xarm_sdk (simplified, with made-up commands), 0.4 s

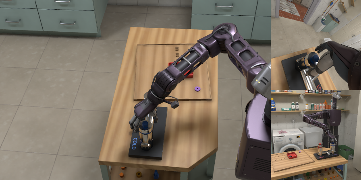R 473 -152 141, 0 0 -100, 72 70 0, 72, tips 12 -3 104, 20 82 105, 5 82 105, -8 34 56, -18 33 50. Base. Camera 118 745 1319, 27 -64 -72, -94 -34 -6
arm.set_servo_cartesian([473.1, -151.6, 141.0, 180.0, -0.1, 134.1])
arm.set_gripper_position(761)
arm.move_thumb(12.3, -2.9, 104.2)
arm.move_index(19.8, 81.7, 105.5)
arm.move_middle(5.0, 81.9, 105.1)
arm.move_ring(-8.3, 33.7, 55.6)
arm.move_little(-18.2, 32.6, 50.3)
base.move(0.0, 0.0, 0.0)

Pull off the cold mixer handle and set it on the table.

arm.set_servo_cartesian([473.5, -151.7, 135.1, 180.0, -0.1, 134.1])
arm.set_gripper_position(699)
arm.move_thumb(12.3, 3.1, 104.2)
arm.move_index(19.8, 77.7, 105.5)
arm.move_middle(5.0, 76.9, 105.1)
arm.move_ring(-8.2, 33.7, 56.2)
arm.move_little(-18.1, 32.6, 50.4)
base.move(0.0, -0.2, 0.0)
